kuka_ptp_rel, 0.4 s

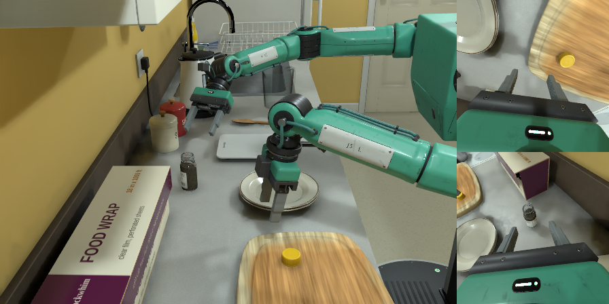R joints 88 7 -90 57 -70 38 -29, 794 147 138, 32 75 -59, 92 -38 2, 68. L joints 70 69 -59 95 79 -93 38, 608 493 107, 18 0 -98, -25 97 -5, 64. Torso joints 637. Camera 630 1330 642, 7 -90 -44, -100 -6 -3

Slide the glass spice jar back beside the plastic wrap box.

R: PTP_REL {A1 6.01, A2 3.30, A3 -0.35, A4 2.00, A5 1.45, A6 10.59, A7 2.02}
L: PTP_REL {A1 1.54, A2 -4.47, A3 -0.30, A4 3.35, A5 -4.77, A6 4.30, A7 -33.79}
